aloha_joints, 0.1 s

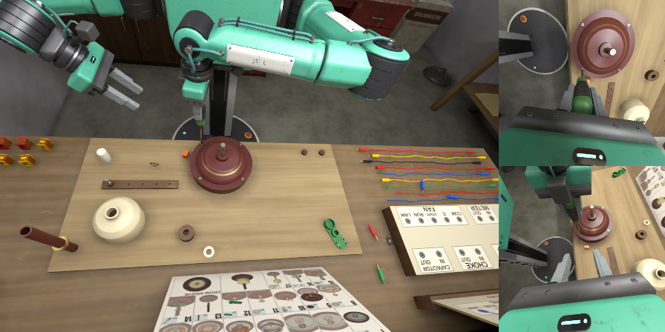R joints 79 76 -63 130 -57 69 -38, 413 -216 260, 0 67 -74, 100 1 1, 44. L joints 103 11 -89 113 102 -88 3, 400 -64 209, 1 0 -100, 99 -17 1, 29. Torso joints 575. Base. Camera 848 -26 694, -49 16 -86, 6 99 15
[1.796, 0.185, -1.547, 1.978, 1.786, -1.542, 0.053, 0.26, 1.381, 1.326, -1.102, 2.266, -0.994, 1.213, -0.658, 0.40, 0.575, 0.000, 0.000, 0.000]

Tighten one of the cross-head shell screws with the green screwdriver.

[1.753, 0.190, -1.515, 1.983, 1.761, -1.576, -0.453, 0.00, 1.381, 1.325, -1.103, 2.266, -0.994, 1.213, -0.657, 0.40, 0.575, 0.000, 0.000, 0.000]
